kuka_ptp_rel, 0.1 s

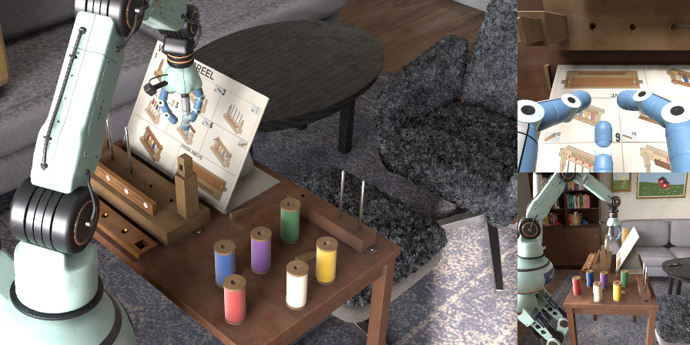R joints -29 26 92 -4 55 -30, 448 257 228, -1 1 -100, 48 88 0, 30, tips 0 -23 147, 20 12 146, -20 11 147. Torso joints 268. Base. Camera -518 -1058 1229, 55 60 -58, 74 -68 0

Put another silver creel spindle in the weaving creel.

PTP_REL {A1 2.62, A2 0.14, A3 -0.44, A4 0.43, A5 0.14, A6 -2.85}
GRIP(29.6)
